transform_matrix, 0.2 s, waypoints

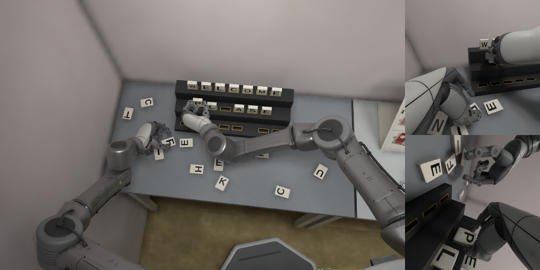R 741 164 979, 88 -31 -36, 33 94 0, 17, tips 15 27 134, 17 71 135, 7 48 67, -11 47 60. L 654 296 915, -10 -53 -84, -98 18 0, 19, tips 15 -26 134, 17 -76 135, 7 -47 80, -11 -43 71. Base. Camera 198 185 2088, 35 -1 -94, -19 -98 -6
right matrix: -0.341 0.327 0.881 0.741 0.117 0.945 -0.305 0.164 -0.933 -0.001 -0.361 0.979; gripper: 0.017; thumb: 0.015 0.027 0.134; index: 0.017 0.071 0.135; middle: 0.007 0.048 0.067; ring: -0.011 0.047 0.060
left matrix: -0.147 -0.984 -0.098 0.654 -0.826 0.177 -0.535 0.296 0.544 0.002 -0.839 0.915; gripper: 0.019; thumb: 0.015 -0.026 0.134; index: 0.017 -0.076 0.135; middle: 0.007 -0.047 0.080; ring: -0.011 -0.043 0.071
base: 0.000 0.000 0.000

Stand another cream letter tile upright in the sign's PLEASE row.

right matrix: -0.341 0.312 0.887 0.742 0.112 0.950 -0.291 0.162 -0.933 0.000 -0.359 0.977; gripper: 0.002; thumb: 0.016 0.045 0.130; index: 0.019 0.055 0.130; middle: 0.007 0.048 0.068; ring: -0.011 0.046 0.060
left matrix: -0.148 -0.984 -0.098 0.653 -0.826 0.178 -0.535 0.296 0.544 0.002 -0.839 0.916; index: 0.017 -0.075 0.135; middle: 0.006 -0.047 0.080; ring: -0.011 -0.044 0.071
